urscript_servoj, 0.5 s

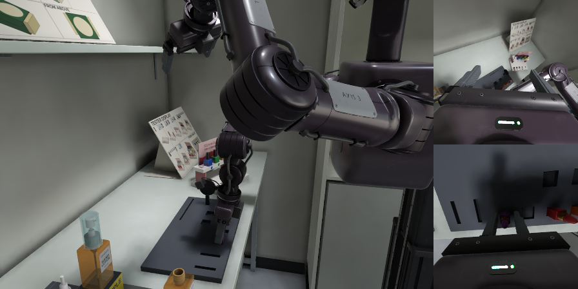R joints 90 4 -114 93 -65 -11 -2, 436 33 40, 18 0 -98, 1 -100 0, 35. L joints 104 45 -50 102 -83 14 -55, 510 69 544, 43 -66 -62, -63 -71 31, 110. Torso joints 767. Base. Camera 265 804 559, 22 -93 -29, -97 -23 0
servoj([1.5714, 0.0721, -1.9944, 1.6165, -1.1388, -0.1988, -0.0404]) # right
rq_move(174) # right
servoj([1.8073, 0.7817, -0.8802, 1.7760, -1.4529, 0.2474, -0.9587]) # left
rq_move(0) # left
set_torso([0.767])
set_base([0.000, 0.000, 0.0000])

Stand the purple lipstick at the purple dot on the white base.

servoj([1.5726, 0.0705, -1.9931, 1.6151, -1.1415, -0.1958, -0.0401]) # right
rq_move(225) # right
set_base([0.000, 0.000, -0.0003])
